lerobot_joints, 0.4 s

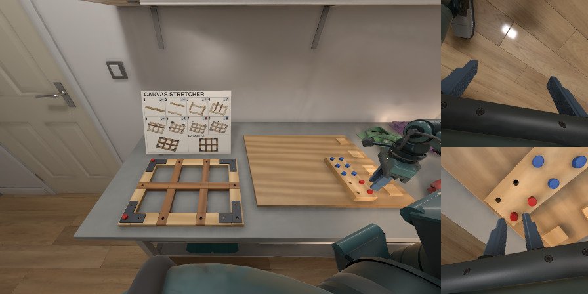R joints 96 111 -103 93 -93 83 -57, 236 -635 919, 0 0 -100, 64 -77 0, 26. L joints -14 30 -55 40 -145 7 -154, 20 369 402, 1 -1 -100, -1 100 -1, 110. Torso joints 404. Base. Head -20 39. Camera 108 -30 1343, 73 -27 -63, -34 -94 0
{"right_j1.pos": 95.6, "right_j2.pos": 110.7, "right_j3.pos": -102.7, "right_j4.pos": 92.9, "right_j5.pos": -92.5, "right_j6.pos": 82.8, "right_j7.pos": -57.3, "right_grip.pos": 23, "left_j1.pos": -14.4, "left_j2.pos": 30.4, "left_j3.pos": -55.3, "left_j4.pos": 39.6, "left_j5.pos": -145.0, "left_j6.pos": 7.3, "left_j7.pos": -153.7, "left_grip.pos": 100, "t1.pos": 404.5, "forward.pos": 0.0, "left.pos": 0.0, "turn_left.pos": 0.0, "pan.pos": -20.0, "tilt.pos": 39.2}

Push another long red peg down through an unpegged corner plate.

{"right_j1.pos": 95.6, "right_j2.pos": 110.7, "right_j3.pos": -102.8, "right_j4.pos": 92.8, "right_j5.pos": -92.5, "right_j6.pos": 82.7, "right_j7.pos": -57.4, "right_grip.pos": 23, "left_j1.pos": -14.6, "left_j2.pos": 30.4, "left_j3.pos": -54.8, "left_j4.pos": 39.9, "left_j5.pos": -145.4, "left_j6.pos": 7.4, "left_j7.pos": -153.7, "left_grip.pos": 100, "t1.pos": 404.5, "forward.pos": -5.2, "left.pos": -2.3, "turn_left.pos": 0.0, "pan.pos": -19.9, "tilt.pos": 39.3}
